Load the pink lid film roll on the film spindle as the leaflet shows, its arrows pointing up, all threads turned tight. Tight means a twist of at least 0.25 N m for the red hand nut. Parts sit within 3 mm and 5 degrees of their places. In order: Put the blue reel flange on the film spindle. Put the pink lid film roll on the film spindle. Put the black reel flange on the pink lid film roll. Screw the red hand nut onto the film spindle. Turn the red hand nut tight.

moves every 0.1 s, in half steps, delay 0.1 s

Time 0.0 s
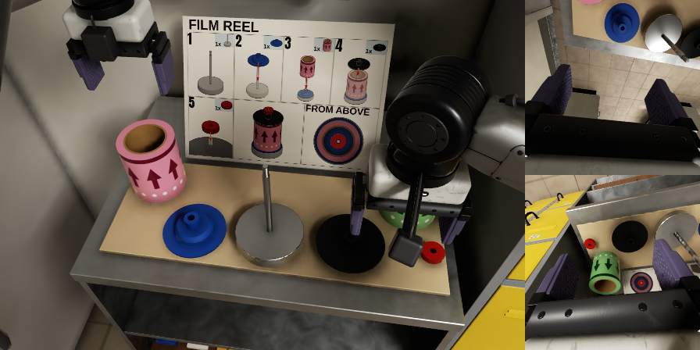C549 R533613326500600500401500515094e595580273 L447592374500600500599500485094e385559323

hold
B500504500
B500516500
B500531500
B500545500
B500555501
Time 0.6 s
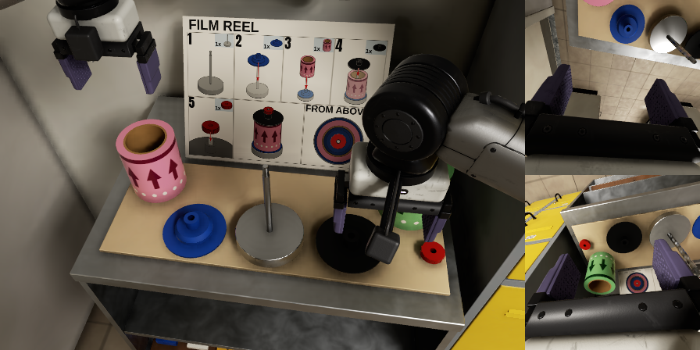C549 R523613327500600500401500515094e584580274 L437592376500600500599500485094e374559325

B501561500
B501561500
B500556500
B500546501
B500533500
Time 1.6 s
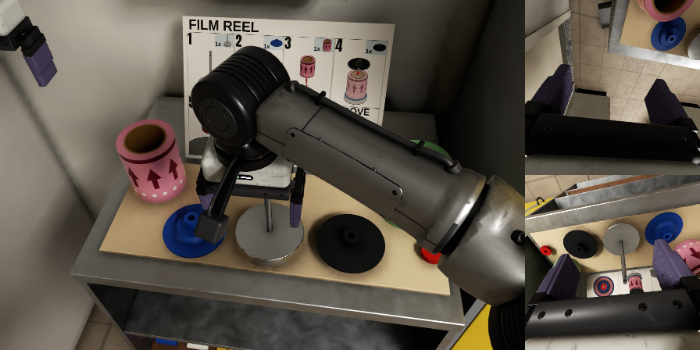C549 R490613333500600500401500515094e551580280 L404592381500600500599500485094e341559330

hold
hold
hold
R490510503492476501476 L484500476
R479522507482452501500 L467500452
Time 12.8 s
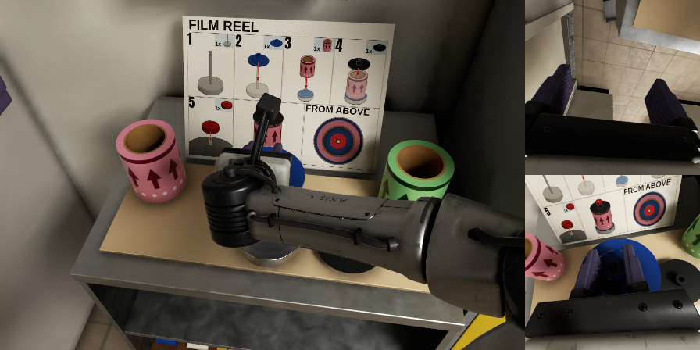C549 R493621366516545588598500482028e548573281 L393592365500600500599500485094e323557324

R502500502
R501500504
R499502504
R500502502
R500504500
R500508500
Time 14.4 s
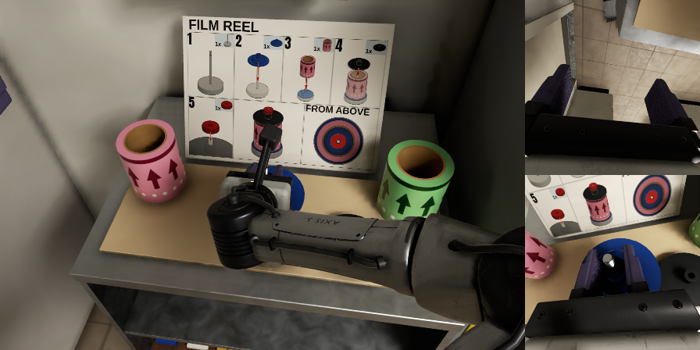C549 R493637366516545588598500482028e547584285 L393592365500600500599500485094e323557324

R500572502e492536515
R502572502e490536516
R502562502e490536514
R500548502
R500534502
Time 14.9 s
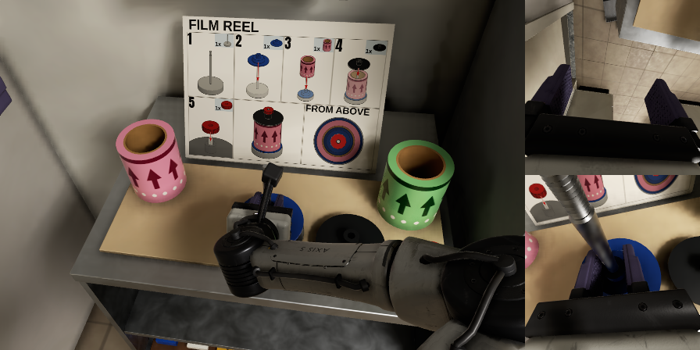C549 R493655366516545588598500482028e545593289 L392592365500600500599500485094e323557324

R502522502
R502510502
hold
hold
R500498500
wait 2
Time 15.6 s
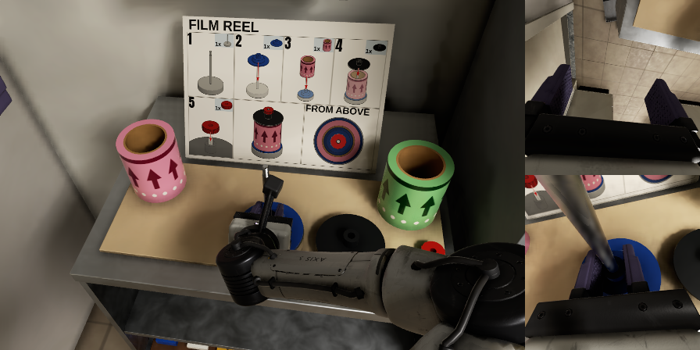C549 R493659366516545588598500482028e545595289 L393592365500600500599500485094e323557324

hold
R500500502500500500519
hold
hold
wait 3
R499500496
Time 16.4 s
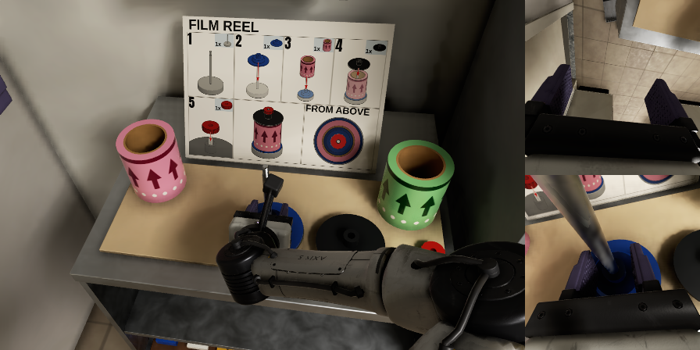C549 R493659367516545588598500482047e544595289 L393592365500600500599500485094e323557324

R497478480
R494450456500500500514
R492432428496496501500
R489428411488492502500
R462442447482488503500e510444482
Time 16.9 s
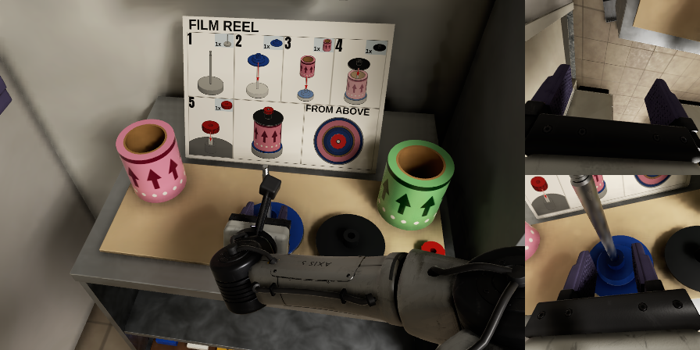C549 R492649356514547587599500484047e551588281 L393592365500600500599500485094e323557324

R426466509478484503500
R400486563478484503500
R395498584478486501500
R400500589480486501500
R404496593480486501500
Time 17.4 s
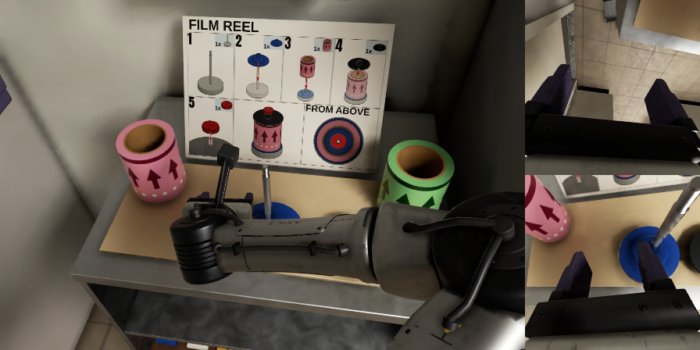C549 R471643363503563578600500496061e534578298 L392592365500600500599500485094e323557324

R411488600480486501500
R416482605480486501500
R430476601482486501500
R442472591484488498500
R460476572488490500500
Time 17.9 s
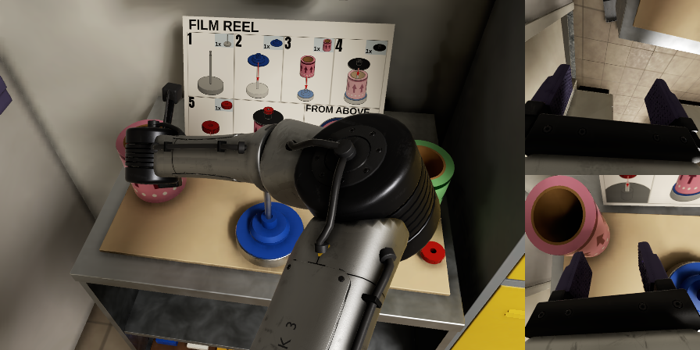C549 R450639389494575565600500508061e510573312 L392592365500600500599500485094e323557324

R473484550492494499500
R488492528
hold
hold
hold
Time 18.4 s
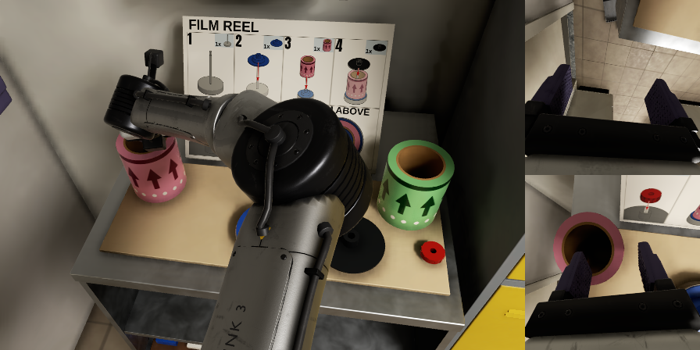C549 R445636398493579561599500512061e503574314 L393592365500600500599500485094e323557324

R500518512500498500488
R499538522
R498550527500500500500
R498546527
R497540523
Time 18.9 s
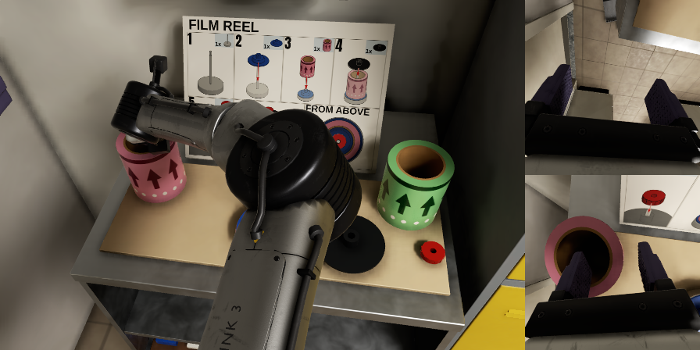C549 R444643402492579561599500513055e499581317 L393592365500600500599500485094e323557324

R499532518
R497518510
hold
hold
R502498500500500500460
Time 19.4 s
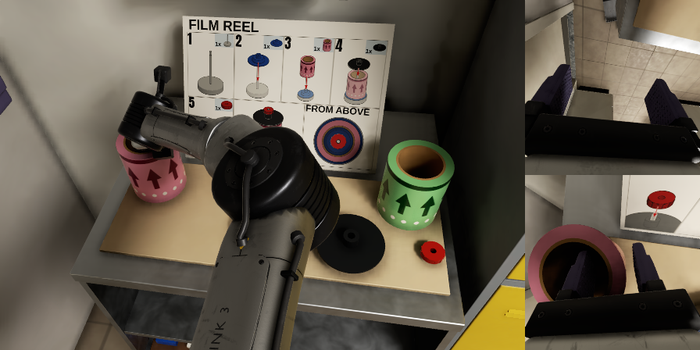C549 R444649405492579561599500513049e497585318 L393592365500600500599500485094e323557324

R500500500500500500460
R500500500500500500460
hold
hold
R500500500500500500460
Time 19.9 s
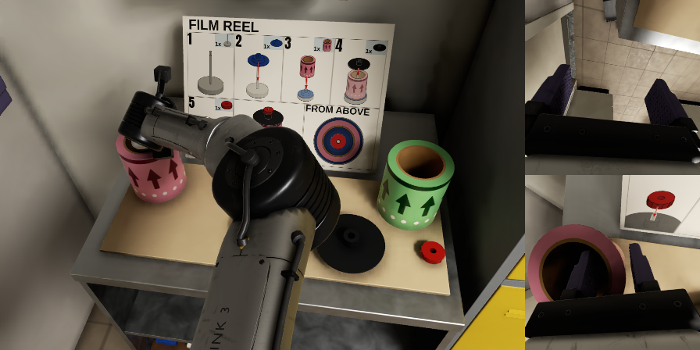C549 R444649405492579561599500513033e497585318 L393592365500600500599500485094e323557324

R500500500500500500468
hold
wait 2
R502480500
R508458497
R523426489
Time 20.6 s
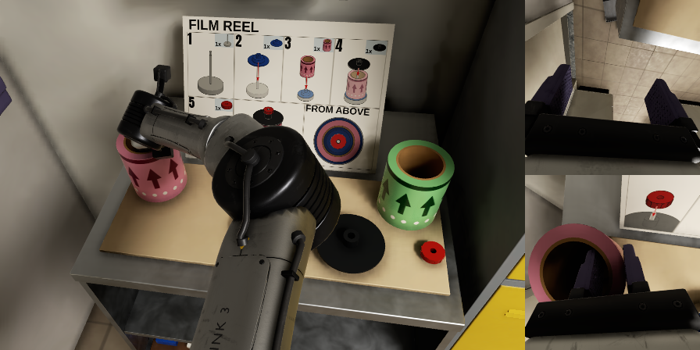C549 R445646405493579561599499512027e498583317 L392593365500600500599500485094e323557324

R539410478
R554400466
R561404461
R563406461
R563410461e563448448
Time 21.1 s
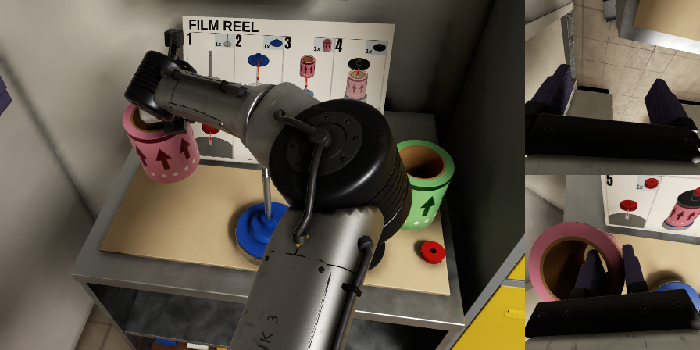C549 R458623396493579561599499513027e514569309 L393592365500600500599500485094e323557324

R563410461e561452445
R563410461e558458443
R563408461e558462443
R563410461e554466442
R565408460e552470440
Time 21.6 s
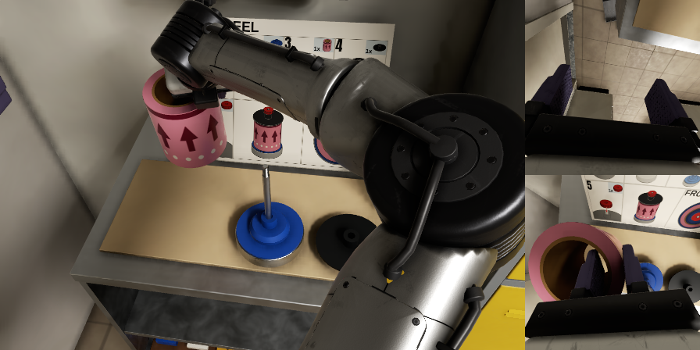C549 R474602386493579561599499513027e529559294 L393592365500600500599500485094e323558324

R565412458e548474441
R572424455e553482436
R580444450e557494433
R583478448e561512433
R576506451e558524437
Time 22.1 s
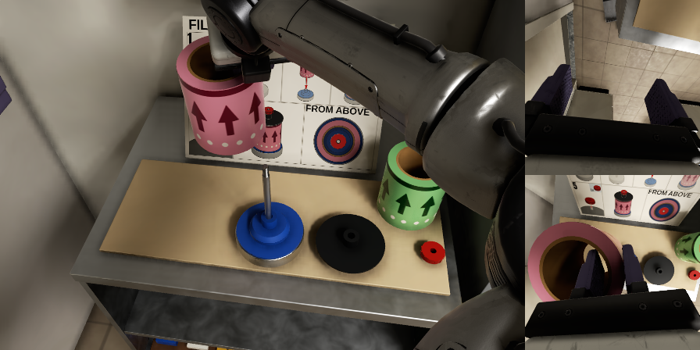C549 R494587374493579561599499513027e543556278 L393592365500600500599500485094e323558324

R557520463e544524451
R537518476e528518468
R517508490
hold
hold
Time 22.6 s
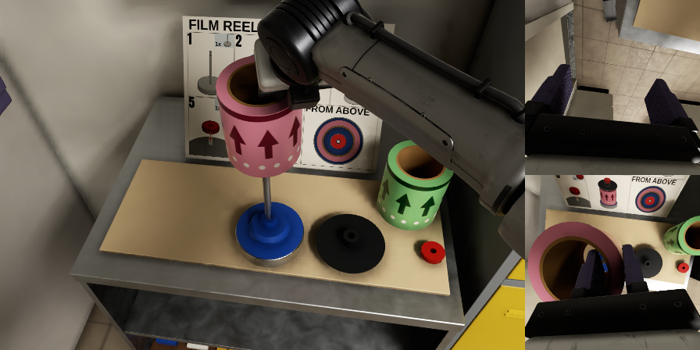C549 R502591368493579561599499513027e550560271 L392592365500600500599500485094e323558324

hold
R500496500501500504500
R502498500499500504500
R504504497494500503500
R504508497492500501500
R502508498490500501500
R500506498490500501500
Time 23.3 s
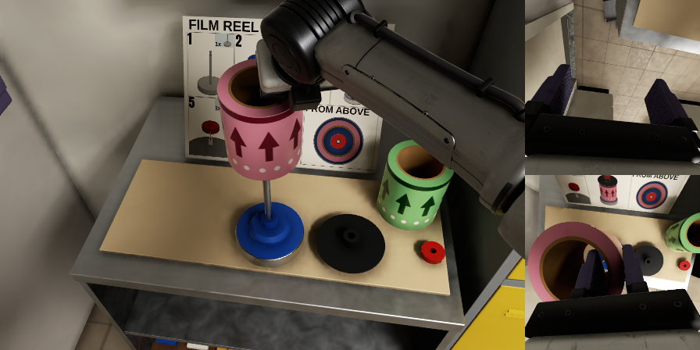C549 R503593368492581557599500513027e549560272 L393592365500600500599500485094e323558324

R500504498492500501500
hold
R502498500
hold
hold
R500528500
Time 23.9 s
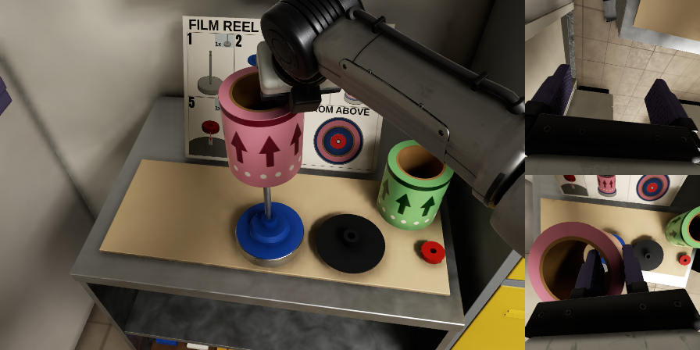C549 R503594367493584554599501513027e549560273 L393592365500600500599500485094e323558324

R500562500498500502500
R500588498e507526507
R498590500
R500594500
R500594498
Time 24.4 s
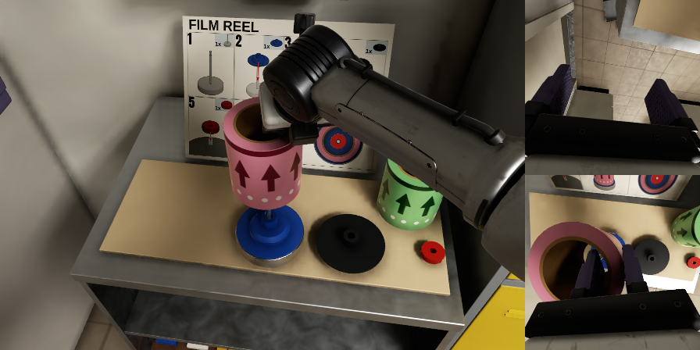C549 R503613368493584553599501512027e551568275 L393592365500600500599500485094e323558324

R500590498
R500582498e500532514
R502562500e499522510
R500542500e499512506
R500526500e499512506
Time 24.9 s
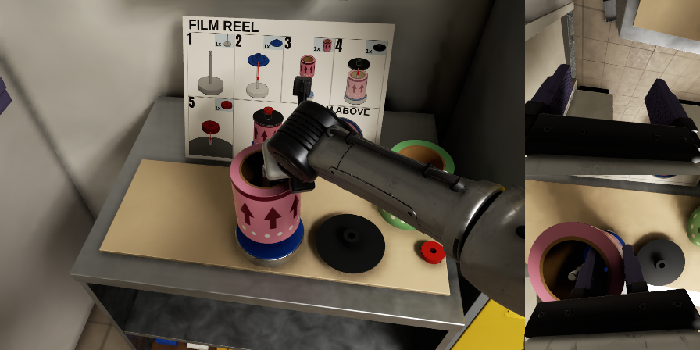C549 R503634367493584553599501513027e551575278 L392592365500600500599500485094e323558324

R500522498
R502520500
R502518500
R500510500
hold
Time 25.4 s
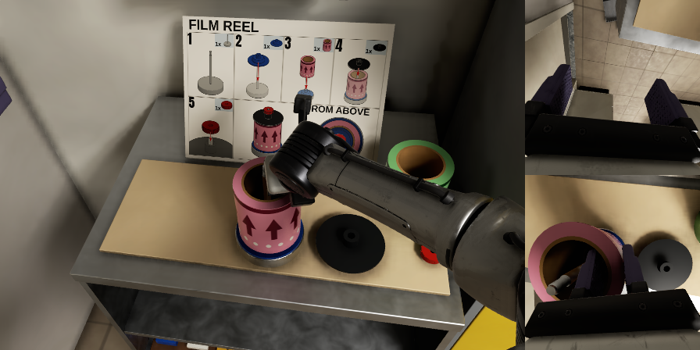C549 R503640367493584553599501513027e551578279 L392592365500600500599500485094e323557324

hold
hold
R500500500500500500512
hold
hold
hold
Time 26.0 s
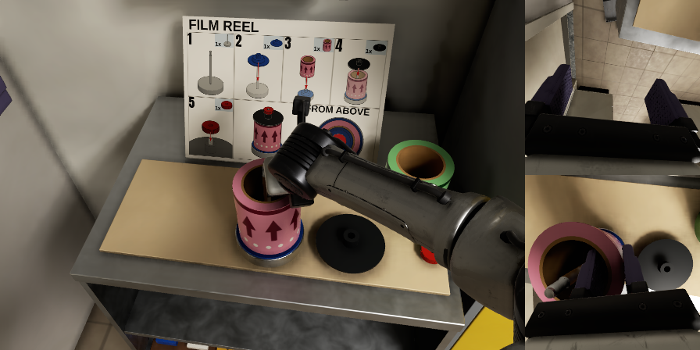C549 R503640367493585553599500513030e551578279 L393592365500600500599500485094e323557324

R500502500
hold
R503484492
R507450477500502500500
R535436465502508500532
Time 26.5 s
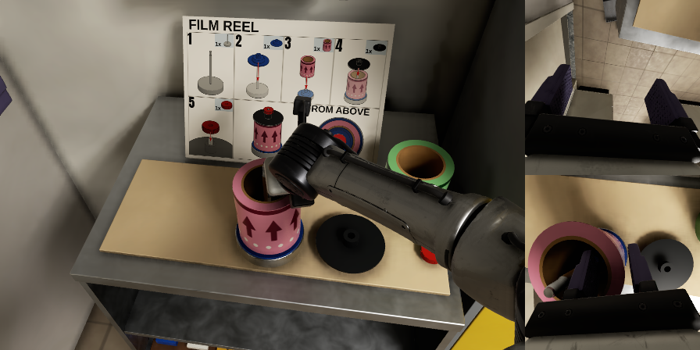C549 R503638366493585553599501513039e552576276 L392592365500600500599500485094e323558324

R579448456502520500500e536488428
R599494459504532499500e536508430
R592550469504538499500e527526452
R570592480504538499500
R547604487504534499500
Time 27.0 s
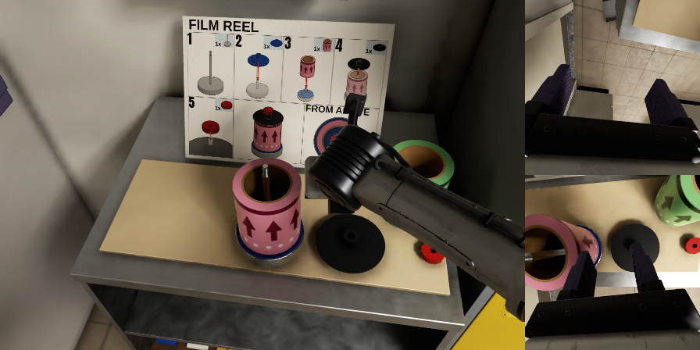C549 R523637357506583556599500489056e560580263 L393592365500600500599500485094e323558324

R527592492502526500500
R518568495502518500500
R510540499502510500500
hold
hold
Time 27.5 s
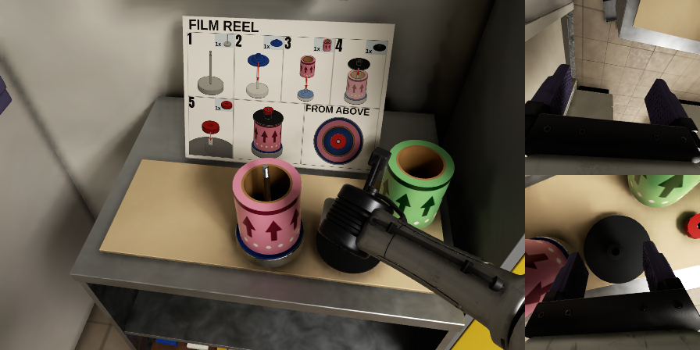C549 R529655356516582555596501472071e560586265 L393592365500600500599500485094e323558324

R500498500500500498500
hold
hold
R501518508500500500478
R504538516
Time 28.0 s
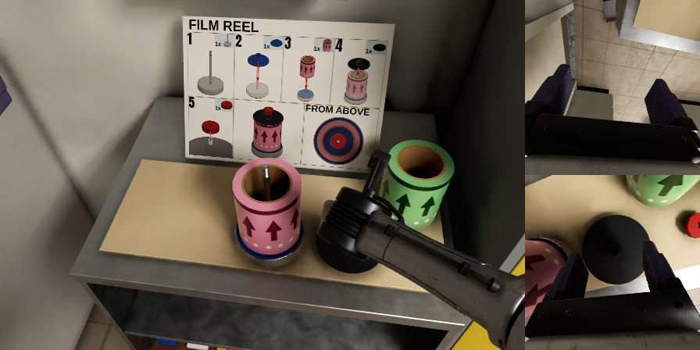C549 R529655356516582555596500471071e559587266 L393592365500600500599500485094e323558324

R505550520
R507546519
R507540517
R506532513
R501518508
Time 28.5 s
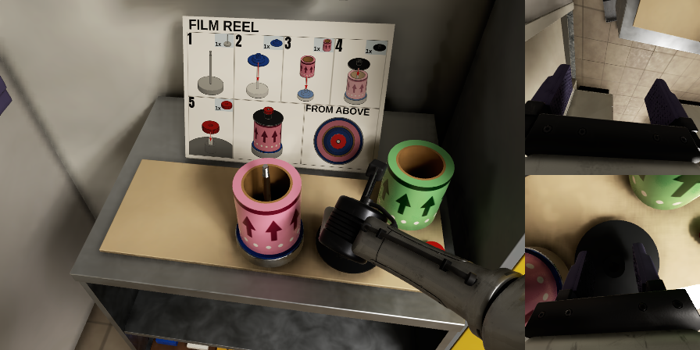C549 R530666361516582555596500471049e557592271 L393592365500600500599500485094e323558324

R500506502
hold
R502500500500500500460
R500500500500500500460
R500500500500500500460
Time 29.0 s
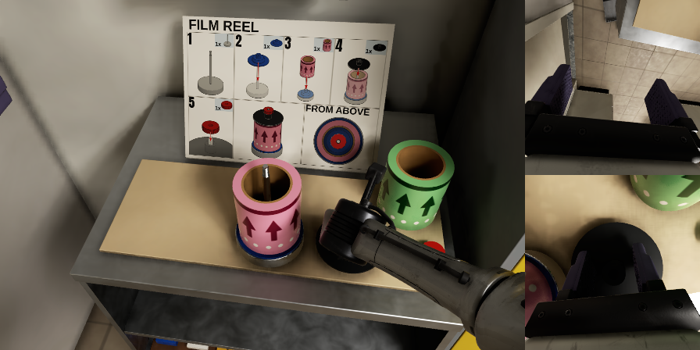C549 R530668361516582555596500471049e557592272 L393592365500600500599500485094e323558324

hold
R500500500500500500460
R500500500500500500466
hold
hold
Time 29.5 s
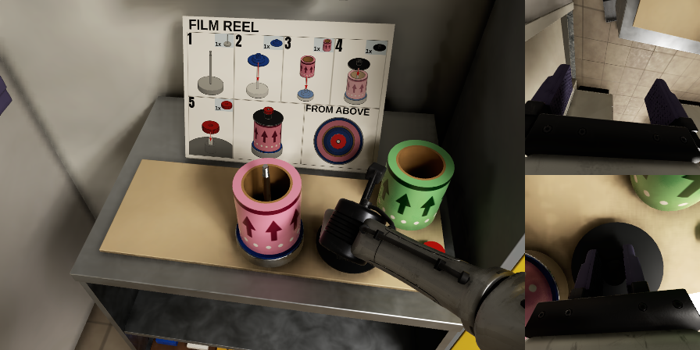C549 R530668361516582555596500472027e557592272 L393592365500600500599500485094e323558324

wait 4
R500482500e501484496
R500460500
R500428500
R500410500
R500396500
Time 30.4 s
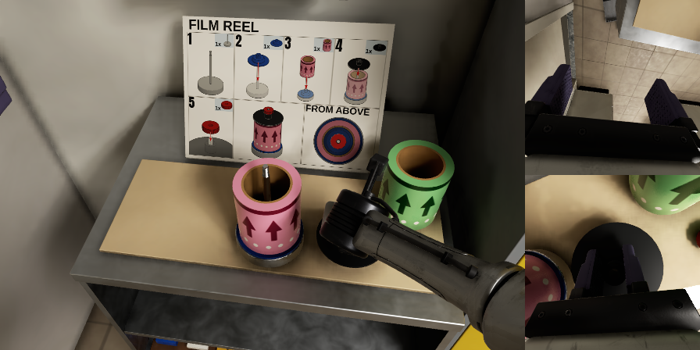C549 R530658361516582555596500471027e558586269 L393592365500600500599500485094e323558324

R500394502
R498394502e500456486
R490396503e497454490
R475400506
R455410509
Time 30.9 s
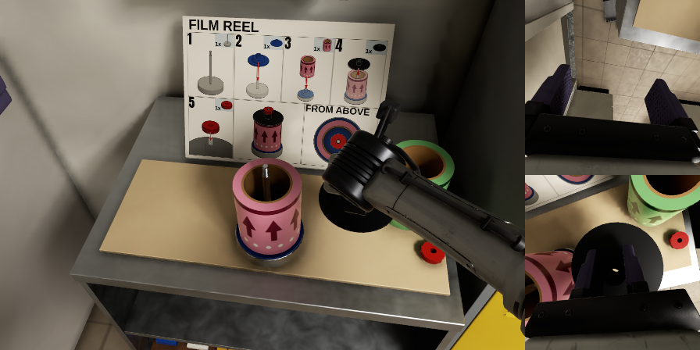C549 R529631361516582555596500472027e558575265 L393592365500600500599500485094e323558324

R431426514
R416444518
R404464520e457462555
R400474518e452466559
R408480517e453468553
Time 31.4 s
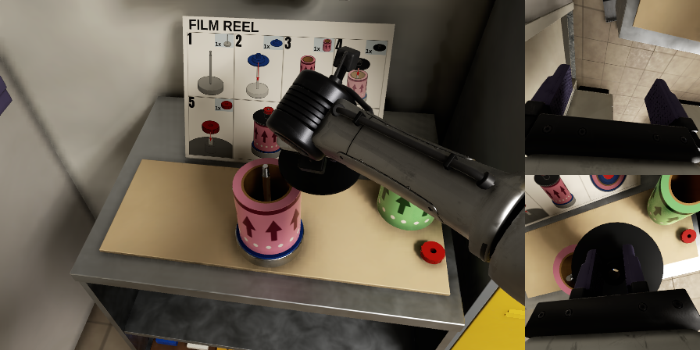C549 R509615365516582555596500471027e549566276 L393592365500600500599500485094e323558324

R419486516
R445500510
R470514504
R490514501
hold
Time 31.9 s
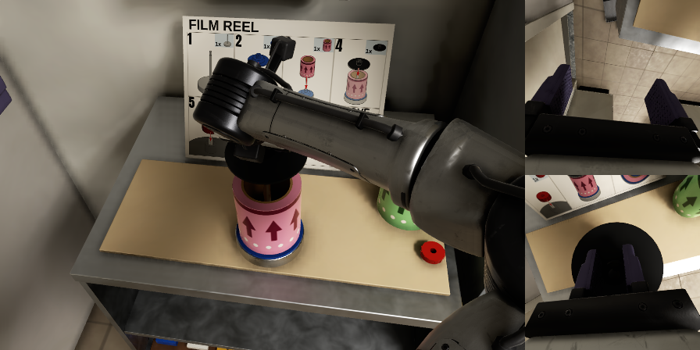C549 R494615368517582555596500471027e542563284 L393592365500600500599500485094e323558324

hold
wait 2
R500502500
R500506502
R500510502
R500510500
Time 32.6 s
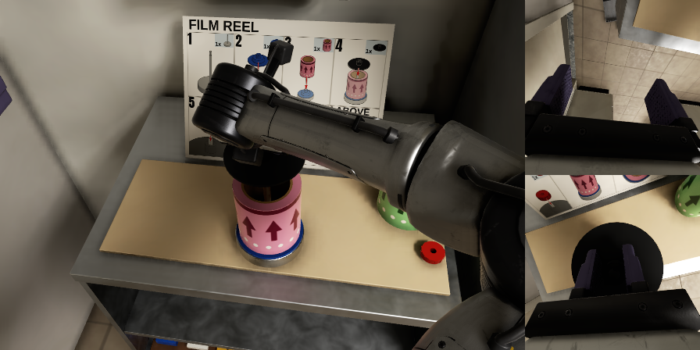C549 R494616368516582555596500471027e542564285 L393592365500600500599500485094e323558324

R500510500
R502510500
R502510500
R500510500
R500512500
